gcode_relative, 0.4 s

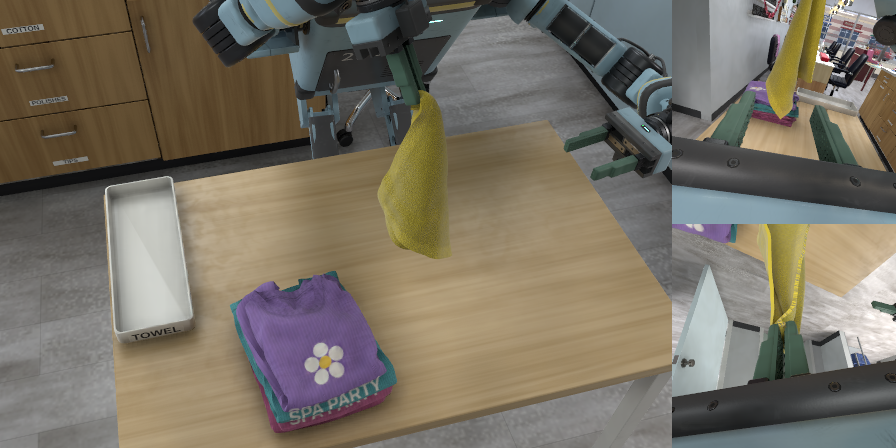R 622 -133 1236, 42 27 -87, -66 75 -8, 4. L 619 164 1054, 18 -98 1, -98 -18 0, 58. Base. Camera 1327 -414 1828, -64 16 -75, 24 97 1

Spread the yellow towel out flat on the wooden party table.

T1 G91 G1 X-0.3 Y18.1 Z-8.0 A7.3 B8.1 C-9.5 S1.2
T2 G91 G1 X-0.2 Y-9.2 Z-13.1 A0.0 B0.0 C-1.2 S58.4
